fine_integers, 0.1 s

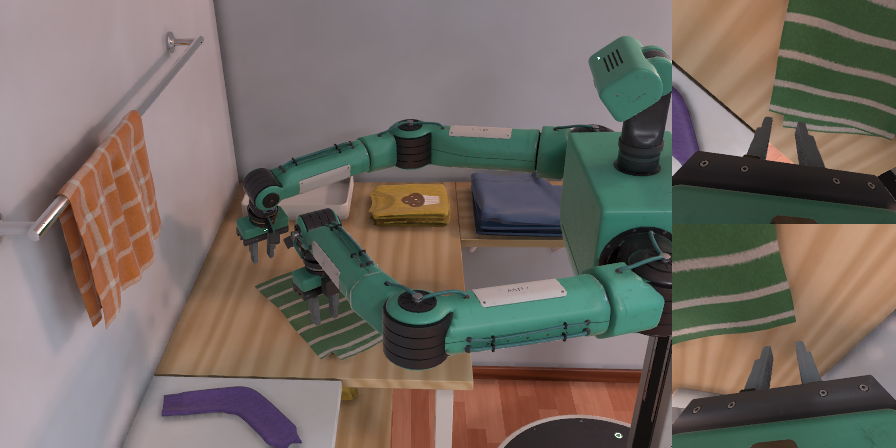R 818 -178 872, 15 -22 -96, 82 57 0, 30. L 644 52 876, 0 0 -100, -80 -60 0, 31. Base. Camera 459 1233 1807, 11 -85 -51, -99 -9 -6
81770,-17821,87215,13377,25700,-1811,3033,64437,5220,87616,28070,-14060,74,3110,0,0,0

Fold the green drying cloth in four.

81813,-17869,86314,13301,25826,-1729,3033,64486,5306,86628,28073,-14065,80,2810,1,-4,-1
